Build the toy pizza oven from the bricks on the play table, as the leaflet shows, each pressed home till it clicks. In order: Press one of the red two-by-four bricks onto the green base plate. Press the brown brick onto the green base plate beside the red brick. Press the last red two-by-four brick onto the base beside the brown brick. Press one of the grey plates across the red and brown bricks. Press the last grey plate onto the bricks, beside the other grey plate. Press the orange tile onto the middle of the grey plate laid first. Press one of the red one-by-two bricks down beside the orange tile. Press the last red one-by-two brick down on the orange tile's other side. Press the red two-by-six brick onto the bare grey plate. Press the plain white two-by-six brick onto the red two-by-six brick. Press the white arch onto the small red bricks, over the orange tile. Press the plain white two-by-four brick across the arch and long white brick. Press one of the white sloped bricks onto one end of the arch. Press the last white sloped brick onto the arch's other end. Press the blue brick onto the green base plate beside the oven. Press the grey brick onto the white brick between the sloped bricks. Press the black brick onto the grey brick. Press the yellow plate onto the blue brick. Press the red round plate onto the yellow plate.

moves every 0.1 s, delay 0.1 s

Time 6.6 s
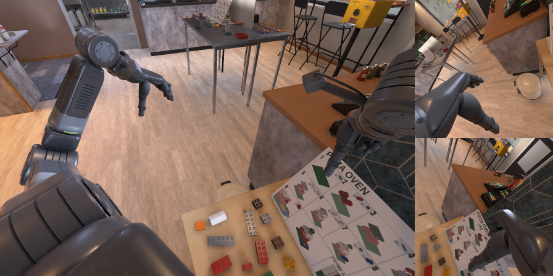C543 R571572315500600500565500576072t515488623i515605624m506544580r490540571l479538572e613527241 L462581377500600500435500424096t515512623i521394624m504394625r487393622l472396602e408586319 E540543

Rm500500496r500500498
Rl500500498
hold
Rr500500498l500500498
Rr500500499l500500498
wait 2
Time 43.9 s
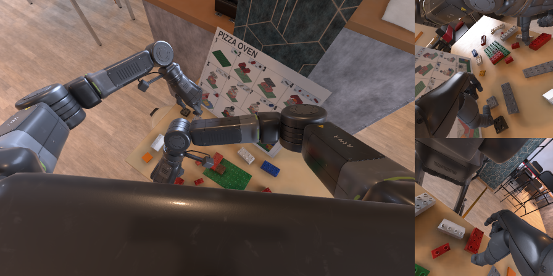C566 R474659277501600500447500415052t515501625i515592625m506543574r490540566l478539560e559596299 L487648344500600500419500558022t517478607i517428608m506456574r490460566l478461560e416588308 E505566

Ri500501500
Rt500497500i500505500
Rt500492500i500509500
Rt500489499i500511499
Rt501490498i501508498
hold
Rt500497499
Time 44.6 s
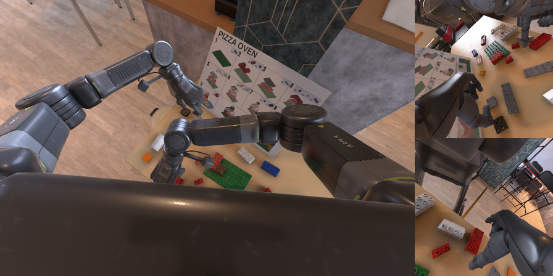C566 R474659277501600500447500415069t515489623i515602625m506543574r490540566l478539560e559596299 L487648344500600500419500558022t517478607i517428608m506456574r490460566l478461560e416588308 E505566

hold
hold
R501508499t500508501i500498500
R501516499501500501500t500514501i500493500
R501518499t500516501i500490500
R501514499t500514500
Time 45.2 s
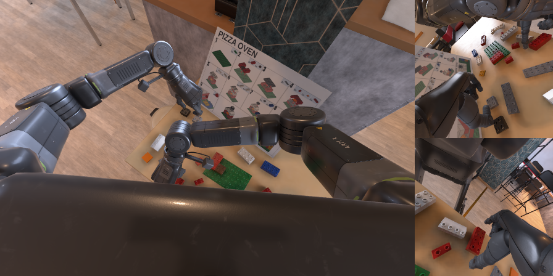C566 R474662277500600500447500415061t515495624i515597626m506543574r490540566l478539560e559598298 L487648344500600500419500558022t517478607i517428608m506456574r490460566l478461560e416588308 E505566

R501508499t500514500i500492499
R501502499t500512500i500489499
Rt500506500i500489500
Rt500506500i500494500
Rt501521498i501481499m500500497r500500498l501501498
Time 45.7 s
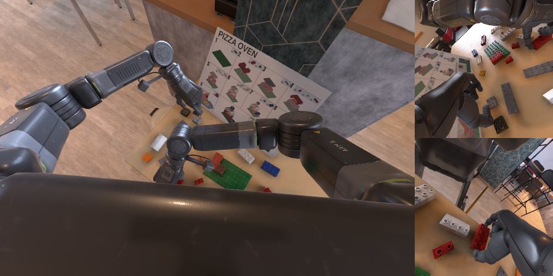C566 R474666277500600500447500415039t515510624i515585625m506543574r490540566l478539560e559599296 L487648344500600500419500558022t517478607i517428608m506456574r490460566l479461560e416588308 E505566

Rt503535493i503468495r500500497
R501495499t503538490i503464492m500500497l501500497
R501491499t503539490i504462491m500500497r500500497l501500497
R500485500t503538490m500500497r500500497
R500482499m500500497l500500498
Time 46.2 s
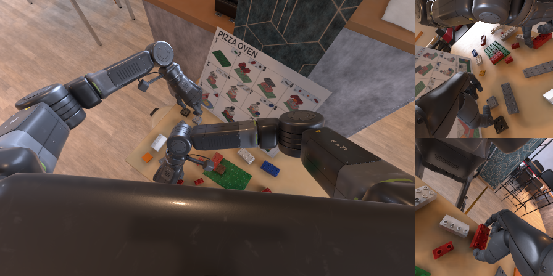C566 R474664277500600501447500415037t515513624i516585625m506544570r490540562l479540556e559598297 L487648344500600500419500558022t517478607i517428608m506456574r490460566l478461560e416588308 E505566

R501487499m500500497r500500497l500500498
R501494499
Rm500500497r500501497l500501498
hold
R502498499m500500497r499501498l500501498
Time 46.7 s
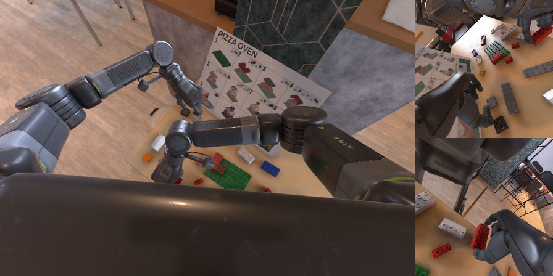C566 R474660277500600501447500415036t514513625i517585626m506544565r491541558l479540553e560597298 L487648344500600500419500558022t517478607i517428608m506456574r490460566l478461560e416588308 E505566

R509491501e508493505
R519483505
R535482509500502500500t505537490i502462491m500501499r500501499l500501499
R550484513500503500500
R559488515500503500500
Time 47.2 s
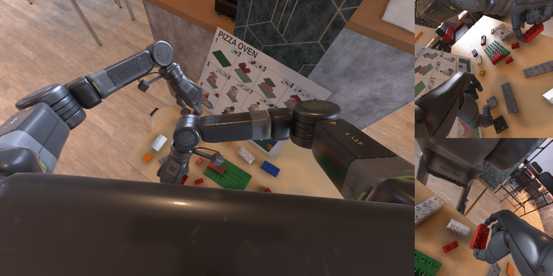C566 R482654279500600501446500416037t515513625i517585626m506544563r490541557l478541551e569594300 L487648344500600500419500558022t517478607i517428608m506456574r490460566l478461560e416588308 E505566

R561492516500503500500
R562498516500503500500e557483486
R560503515501502500500
R552510513501502500500
R539517510500502500500i503463492r500501499
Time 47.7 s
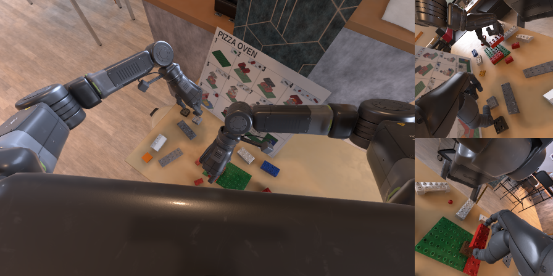C566 R517652288499600502441501419037t516513625i516585625m506545563r490542556l478542551e603585291 L487648344500600500419500558022t517478607i517428608m506456574r490460566l478461560e415588308 E505566

R522522506
R507522502
R500514499
Rt502536491
hold
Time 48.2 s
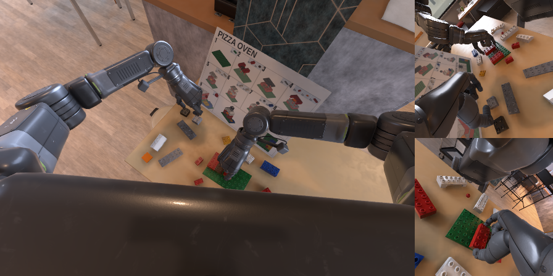C566 R525662291499600501440501420037t516513625i515585625m506545563r490543555l478542551e605587288 L487648344500600500419500558022t517478607i517428608m506456574r490460566l478461560e416588308 E505566

hold
R498501500500498499500t502535491i503464492
R496502500500497499500
R497502500500497499500i503465493
R498501500501498499500t502534491
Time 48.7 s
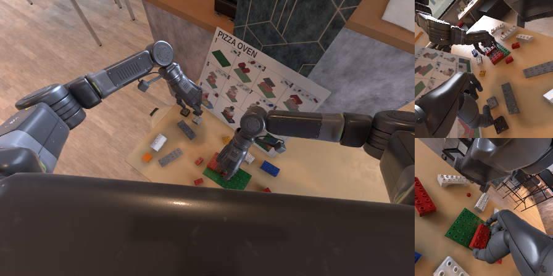C566 R524662291500600501442501418037t516513625i515585625m506545563r490543555l478542551e603587289 L487648344500600500419500558022t517478607i517428608m506456574r490460566l478461560e416588308 E505566

R499501500i504466493
R499502499t501534492
R500503499
R500503499
hold
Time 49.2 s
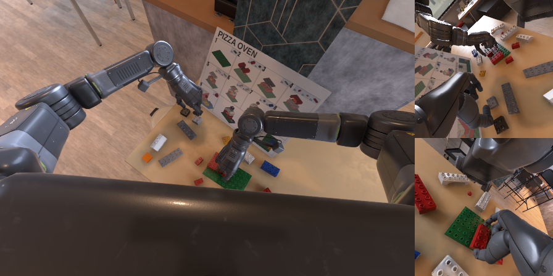C566 R524664291501600502444502418037t515513624i516585625m506545563r490543555l478542551e602588289 L487648344500600500419500558022t517478607i517428608m506456574r490460566l478461560e416588308 E505566

hold
R501505499
R501508498499500500500
R502511498499500499500
R502513497
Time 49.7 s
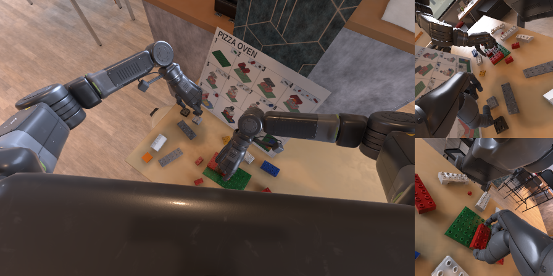C566 R524665291500600501443501418037t515513624i516584625m506545563r490543555l478542551e602589289 L487648344500600500419500558022t517478607i517428608m506456574r490460566l478461560e416588308 E505566

R503513497t503535491i503465492
R504513497
R503512498
R502512499i503467494
Rt503535492
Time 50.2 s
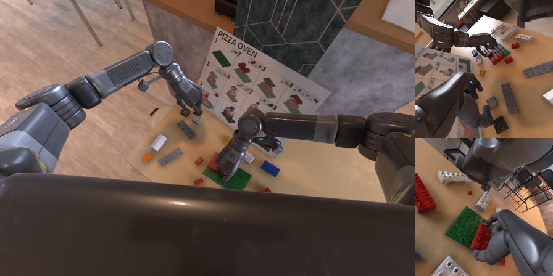C566 R524666291500600501443501418038t515511624i515583625m506545563r490543555l478542551e602589289 L487648344500600500419500558022t517478607i517428608m506456574r490460566l478461560e416588308 E505566

R503511498
R502508499
R501505499
R501504500t503534493i504468495
R501505499
hold
Rt502536492i503466493
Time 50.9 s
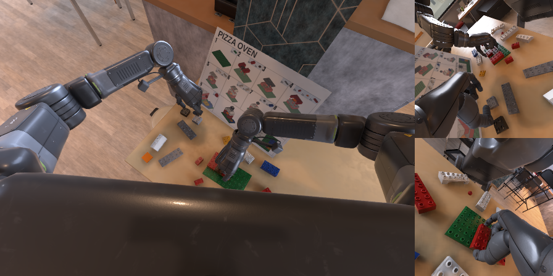C566 R524665291501600501443501418038t515512624i515584625m506545563r490543555l478542551e601589289 L487648344500600500419500558022t517478607i517428608m506456574r490460566l478461560e416588308 E505566

R502506499t502537491i503465492
hold
Rt502531494i503469494
Rt502529496i503473497m500500501
Rt500511501i501491502m500500503r500500502
Rt501497503i500511502m500499506r500497503l500499501
Rt500482500i500519499m500500506r500499505l500499504
Rt501482499m500500506r500498507l501498507
Rt500481496i501514496m500500506r500499506l501499504
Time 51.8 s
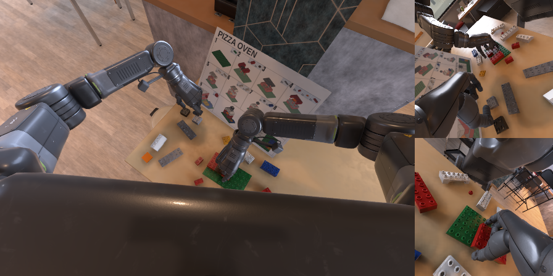C566 R524666291501600500443501418054t515501626i514597626m506544569r490541560l478541553e601589289 L487648344500600500419500558022t517478607i517428608m506456574r490460566l478461560e415588308 E505566

Ri501508497r500499504l500500502
Ri501509497r500500502l500500502
Ri501509497r500500502
Ri501508497
hold
